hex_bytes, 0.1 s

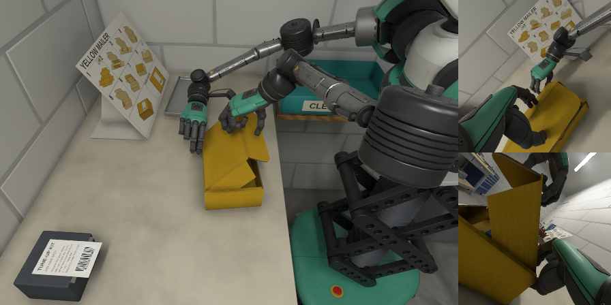R -89 615 657, -14 83 -54, 6 -53 -84, 25, tips 14 27 125, 24 67 125, 6 67 125, -10 40 66, -21 39 59. L 46 500 608, 1 100 0, 97 -1 -24, 55, tips 15 -11 124, 24 -82 125, 6 -82 125, -10 -41 66, -22 -40 59. Base. Camera 670, 1 69 72, 100 -2 0

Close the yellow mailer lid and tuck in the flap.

800800800800800800BD68008008008008008008008008008008008008008008007F67D683084F7EB7F96E9800800800800800800800800800800800800800800800800800800
